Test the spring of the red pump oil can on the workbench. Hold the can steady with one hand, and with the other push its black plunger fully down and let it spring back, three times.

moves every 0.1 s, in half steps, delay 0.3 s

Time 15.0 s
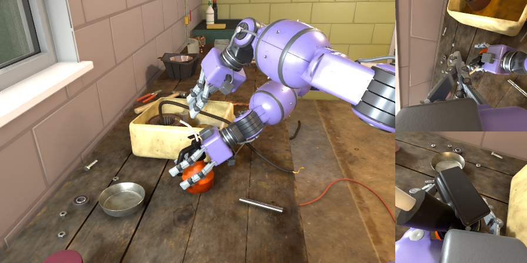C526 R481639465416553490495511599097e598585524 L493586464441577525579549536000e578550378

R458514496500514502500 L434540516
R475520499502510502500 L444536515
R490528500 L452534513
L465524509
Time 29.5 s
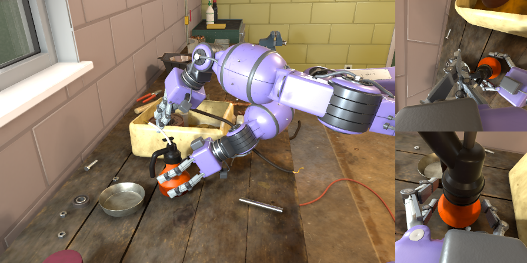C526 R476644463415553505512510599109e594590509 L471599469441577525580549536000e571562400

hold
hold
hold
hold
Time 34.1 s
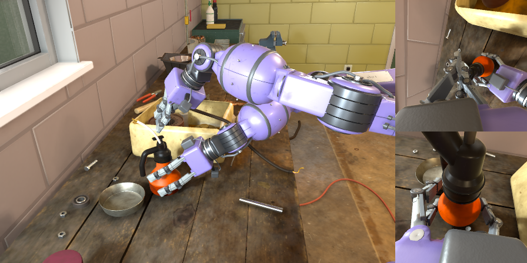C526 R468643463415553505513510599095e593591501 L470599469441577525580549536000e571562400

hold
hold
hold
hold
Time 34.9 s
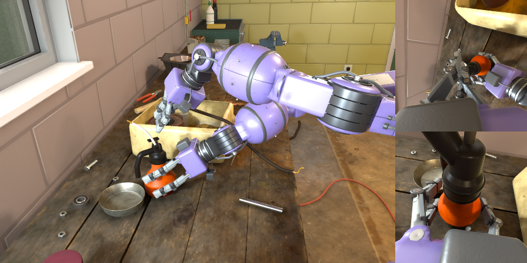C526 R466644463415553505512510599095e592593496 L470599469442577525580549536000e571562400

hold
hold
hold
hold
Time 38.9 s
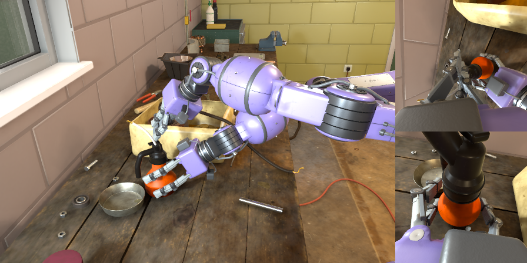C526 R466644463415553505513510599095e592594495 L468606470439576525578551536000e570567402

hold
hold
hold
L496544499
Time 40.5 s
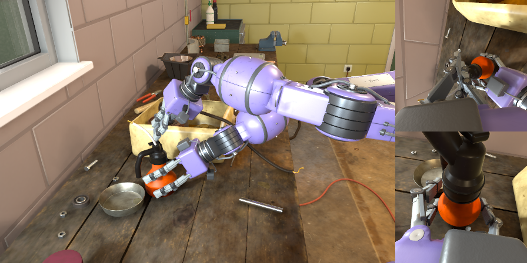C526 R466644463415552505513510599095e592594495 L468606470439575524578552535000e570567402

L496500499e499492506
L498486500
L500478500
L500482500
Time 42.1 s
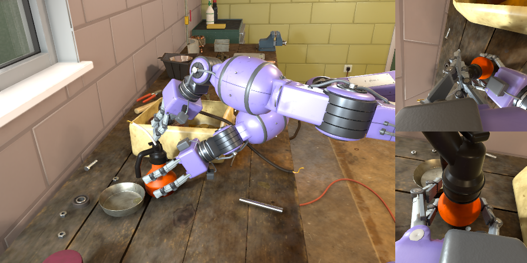C526 R466644463415553505513510599095e592594495 L468606470439576525578551536000e570567402

L496530499
L496516499
L496500499
L498486498
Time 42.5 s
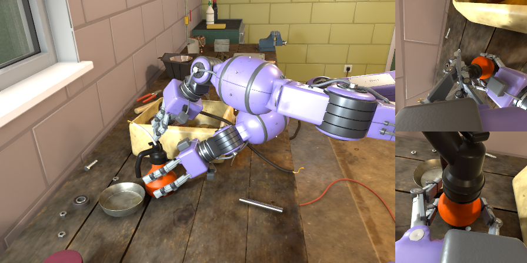C526 R466644463415552505513510599095e592594495 L468606470439575524578552536000e570567402

L500478500
L500480500
L500486502
hold
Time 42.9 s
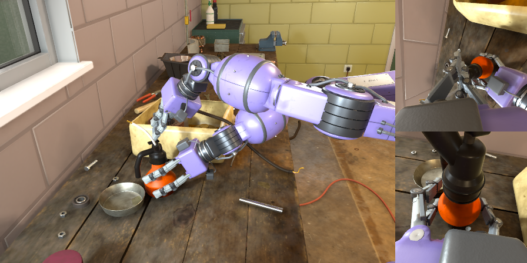C526 R466644463415553505512510599095e592593496 L467605470441577524579550536000e570566403

L500508500
L500524498e497504493
L500534498
L502536500
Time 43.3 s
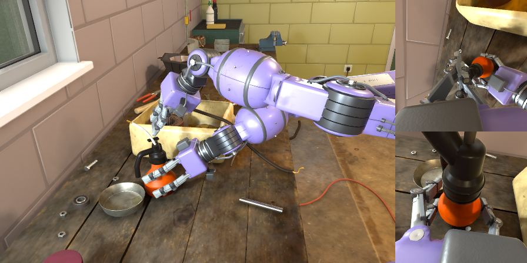C526 R466644463415553505513510599095e592593496 L467602470441577525579549536000e570565404

L502538500
L500540500
L498544500
hold
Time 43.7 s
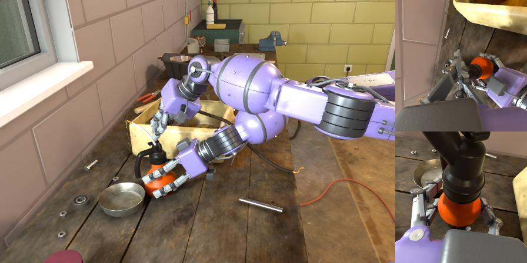C526 R466644463415553505512510599095e592594496 L467606470440576525579550536000e570566402

L496544499
L496542499
L496530499503498493500
L496516499
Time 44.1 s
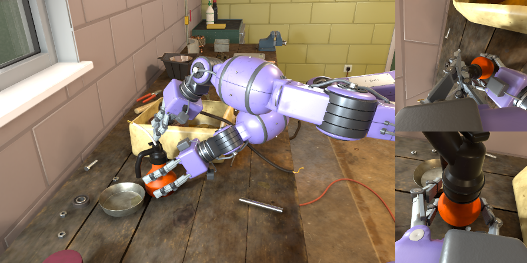C526 R466644463415552505513510599095e592594495 L468606470439575524578552536000e570567402

L496500499
L498486498
L500478500
L502480500
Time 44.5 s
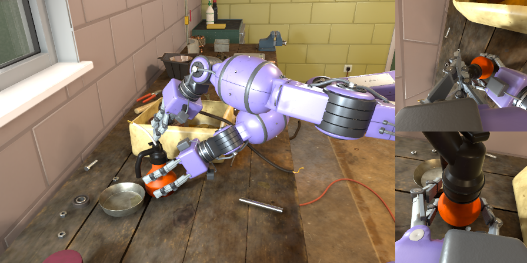C526 R466644463415552505512510599095e592594496 L468606470440576524578551536000e570567403

L500484500
L500486500
L500492502
hold
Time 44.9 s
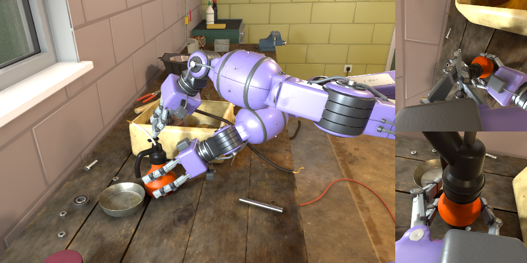C526 R466644463415553505513510599095e592593496 L467603470441577524579549537000e570565403

hold
hold
hold
hold
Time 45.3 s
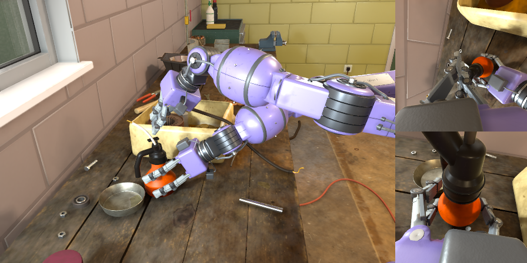C526 R466644463415553505513510599095e592593496 L467601470441577525579549537000e570565404

hold
hold
hold
hold
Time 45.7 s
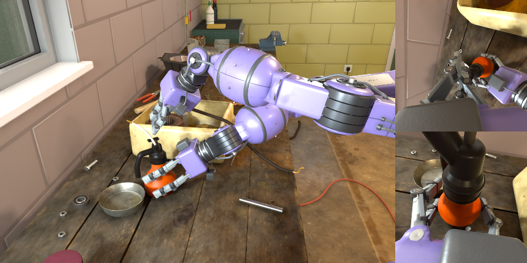C526 R466644463415553505513510599095e592593496 L467601470441577525579549537000e570565404

hold
hold
hold
hold
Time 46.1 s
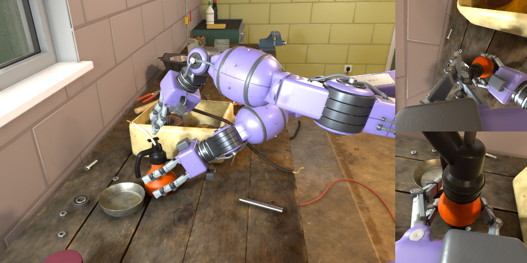C526 R466644463415553505512510599095e592593496 L467601470441577525579549537000e570565404

hold
hold
hold
hold
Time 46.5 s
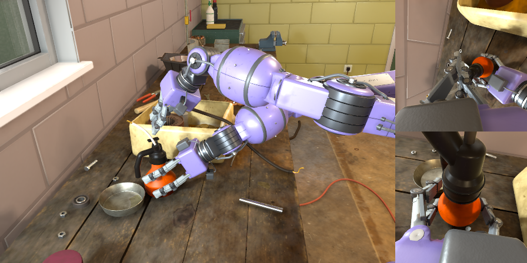C526 R466644463415553505513510599095e592593496 L467601470441577525579549537000e570565404

hold
hold
hold
hold
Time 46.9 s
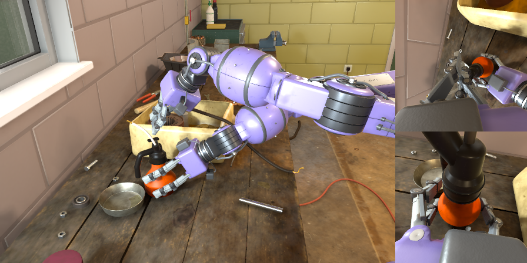C526 R466644463415553505512510599095e592593496 L467601470441577525579549537000e570565404

hold
hold
hold
hold
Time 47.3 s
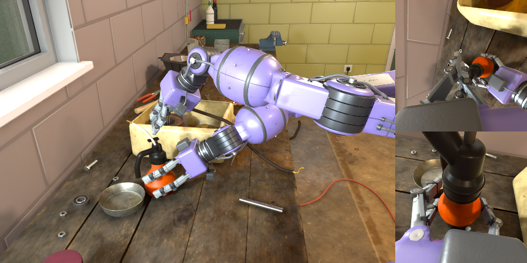C526 R466644463415553505512510599095e592593496 L467601470441577525579549537000e570565404

hold
hold
hold
hold
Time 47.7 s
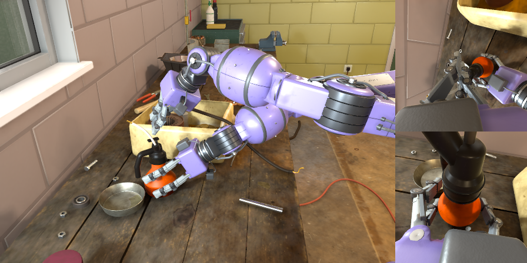C526 R466644463415553505512510599095e592593496 L467601470441577525579549537000e570565404

hold
hold
hold
hold
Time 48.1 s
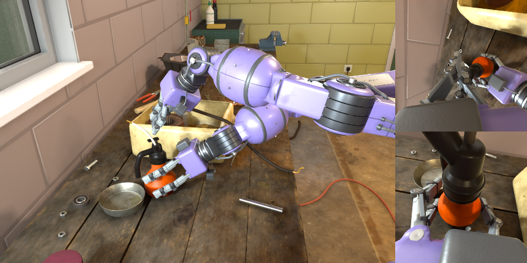C526 R466644463415553505512510599095e592593496 L467601470441577525579549537000e570565404

hold
hold
hold
hold
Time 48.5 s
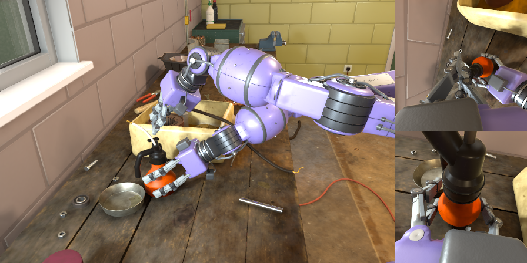C526 R466644463415553505512510599095e592593496 L467601470441577525579549537000e570565404

hold
hold
hold
hold
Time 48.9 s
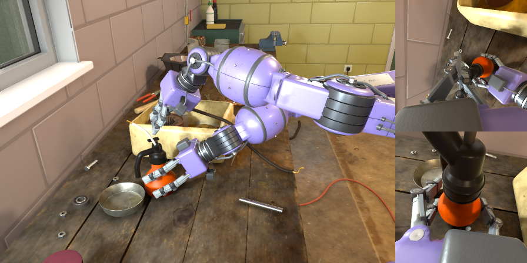C526 R466644463415553505513510599095e592593496 L467601470441577525579549537000e570565404

hold
hold
hold
hold
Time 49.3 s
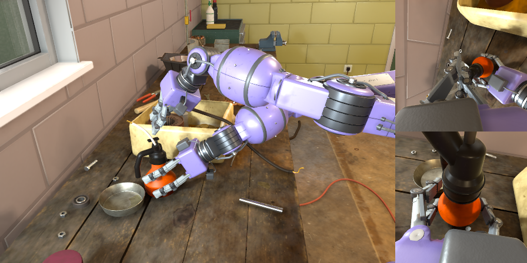C526 R466644463415553505512510599095e592593496 L467601470441577525579549537000e570565404

hold
hold
hold
hold
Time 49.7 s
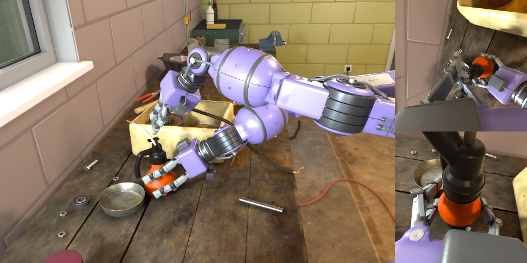C526 R466644463415553505512510599095e592593496 L467601470441577525579549537000e570565404

hold
hold
hold
hold
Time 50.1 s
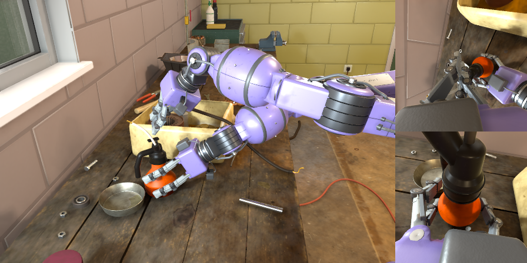C526 R466644463415553505513510599095e592593496 L467601470441577525579549537000e570565404

hold
hold
hold
hold
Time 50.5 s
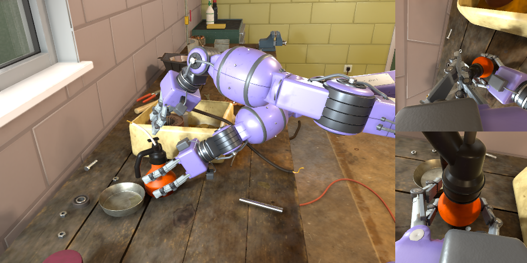C526 R466644463415553505513510599095e592593496 L467601470441577525579549537000e570565404

hold
hold
L511484496
L521464490e507472472
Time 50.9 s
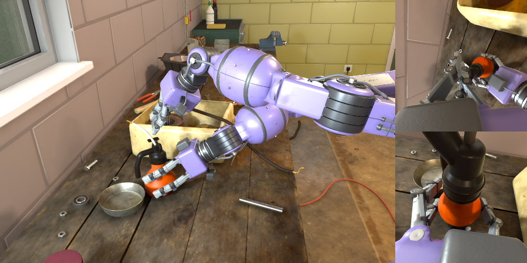C526 R466644463415553505513510599095e592593496 L467601470441577525579549537000e570565404

R504490499 L534442484e511456461
R510484500500498500500 L545432481
R523482502500492500500 L561440478
R540488505500488500500 L575456476500500500540
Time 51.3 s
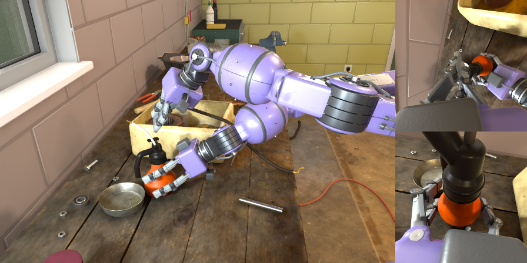C526 R466644463415553505512510599095e592593496 L469597469441577525579549537000e571562401

R554490508500484500500 L581464475500502500540
R565494508500480500500 L583468474500502498540
R573498509500480498500 L583468476500500498540e525474440
R575500508500478498500 L581470477500500498540e529472446
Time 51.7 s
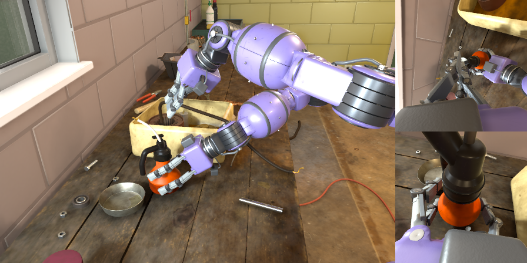C526 R470642464415553501508510599095e593590506 L482585464440576525578550537000e575553387

R573502509500478500500 L583468474500500498540e529474448
R567506508500480500500 L581468475500500498540e528480452
R556508506500484498500 L575470478500500498540e525482461
R543510504500488498500 L565478480499500496540e522488465
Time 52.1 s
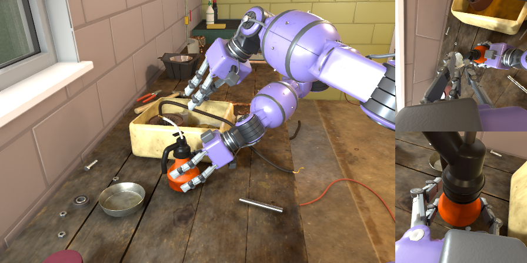C526 R486641466416553489493510599095e599585526 L500578459440576525578550537027e580547373

R525508501500492500500 L548482485500502498540e518490474
R510510500500496500500 L531490490500502498529
R502506500 L513494495
hold
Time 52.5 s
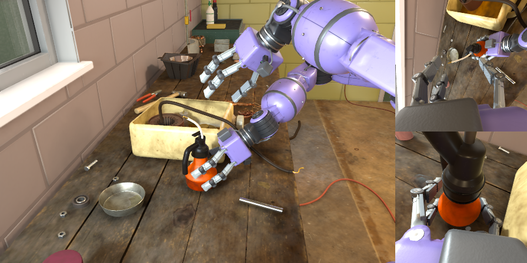C526 R498643467418553478481510598095e605584538 L516571454440576525578550537099e586544363

L500500502
hold
R502500500500500500533
hold
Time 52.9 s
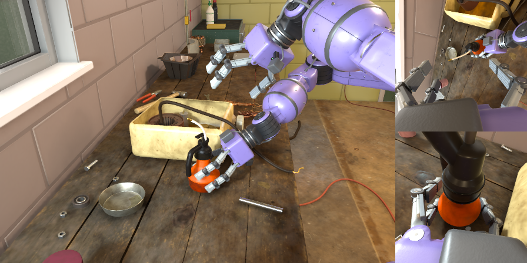C526 R499644467418553477479510597095e605585539 L520570453441577525579549537127e588543361

hold
R500500500
hold
hold
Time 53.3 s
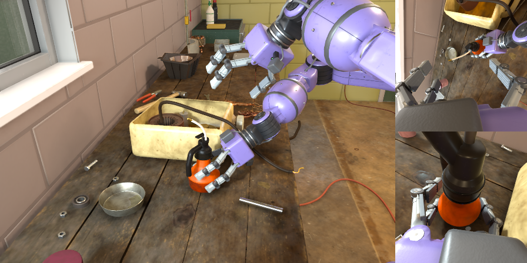C526 R499644467418553477479510597095e605585539 L520570453441577525579549537128e588543361

hold
hold
hold
hold
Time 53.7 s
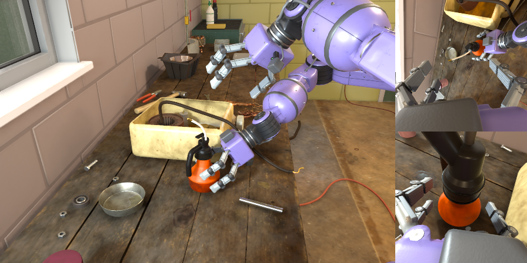C526 R499644467418553477479510597128e605585539 L520570453441577525579549537128e588543361

hold
hold
R502500500
R509494502
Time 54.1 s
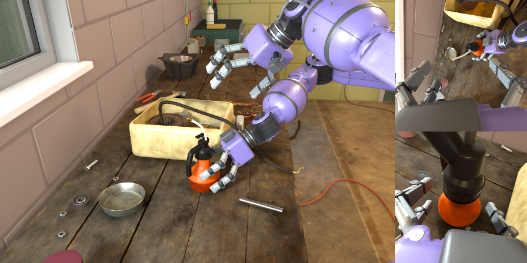C526 R499644467418553477479510597128e605585539 L520570453441577525579549537128e588543361

R520488507
R532478510
R545470514
R556458514
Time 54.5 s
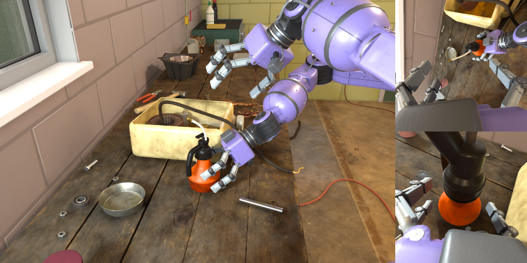C526 R500644467418553477479510597128e606585540 L520570453441577525579549537127e588543361

R564452515
R566448514
R561448513
R546458508e529464525
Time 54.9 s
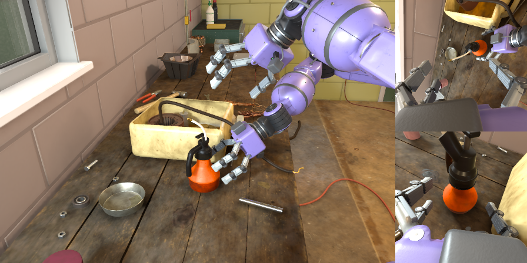C526 R510637470418553477479510597128e611581547 L520570453441577525579549537128e588543361

R531472504e519474515
R514486501e509484506
hold
R498498500
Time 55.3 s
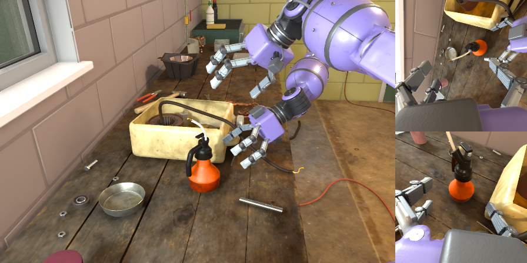C526 R523626473418552477479510597128e619573555 L520570453441577525579549537128e588543361

hold
hold
hold
hold
